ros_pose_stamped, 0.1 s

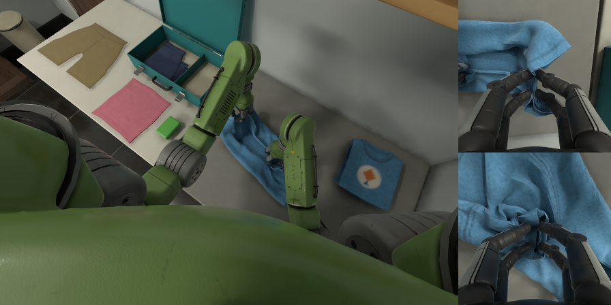R 357 -126 804, 0 0 -100, -18 98 0, 9, tips 18 -13 146, 18 12 146, -18 13 146, -18 -12 146. L 474 50 897, -1 -2 -100, 59 80 -2, 0, tips 18 7 147, 18 -9 147, -18 -9 146, -18 7 147. Base. Camera 86 11 1512, 34 7 -94, 20 -98 0
right_pose: {position: {x: 0.3573, y: -0.1265, z: 0.8040}, orientation: {x: 0.092, y: -0.996, z: 0.000, w: 0.000}}
right_gripper: {position: 0.0089}
right_thumb: {thumb_x: 0.0182, thumb_y: -0.0126, thumb_z: 0.1464}
right_index: {index_x: 0.0184, index_y: 0.0122, index_z: 0.1464}
right_middle: {middle_x: -0.0184, middle_y: 0.0129, middle_z: 0.1464}
right_ring: {ring_x: -0.0184, ring_y: -0.0124, ring_z: 0.1462}
left_pose: {position: {x: 0.4745, y: 0.0502, z: 0.8972}, orientation: {x: -0.313, y: -0.950, z: 0.011, w: 0.002}}
left_gripper: {position: 0.0000}
left_thumb: {thumb_x: 0.0183, thumb_y: 0.0068, thumb_z: 0.1472}
left_index: {index_x: 0.0184, index_y: -0.0086, index_z: 0.1470}
left_middle: {middle_x: -0.0184, middle_y: -0.0091, middle_z: 0.1465}
left_ring: {ring_x: -0.0184, ring_y: 0.0073, ring_z: 0.1472}
base: {forward: 0.0000, left: 0.0000, turn_left: 0.000}

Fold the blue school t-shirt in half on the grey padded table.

right_pose: {position: {x: 0.3573, y: -0.1264, z: 0.8037}, orientation: {x: 0.092, y: -0.996, z: 0.000, w: 0.000}}
right_gripper: {position: 0.0091}
right_thumb: {thumb_x: 0.0182, thumb_y: -0.0127, thumb_z: 0.1464}
right_index: {index_x: 0.0184, index_y: 0.0125, index_z: 0.1465}
right_middle: {middle_x: -0.0184, middle_y: 0.0129, middle_z: 0.1466}
right_ring: {ring_x: -0.0184, ring_y: -0.0130, ring_z: 0.1465}
left_pose: {position: {x: 0.4645, y: 0.0377, z: 0.9108}, orientation: {x: -0.314, y: -0.950, z: 0.008, w: 0.005}}
left_gripper: {position: 0.0003}
left_thumb: {thumb_x: 0.0183, thumb_y: -0.0211, thumb_z: 0.1303}
left_index: {index_x: 0.0184, index_y: 0.0294, index_z: 0.1222}
left_middle: {middle_x: -0.0184, middle_y: 0.0277, middle_z: 0.1227}
left_ring: {ring_x: -0.0184, ring_y: -0.0305, ring_z: 0.1213}
base: {forward: 0.0000, left: -0.0001, turn_left: 0.000}
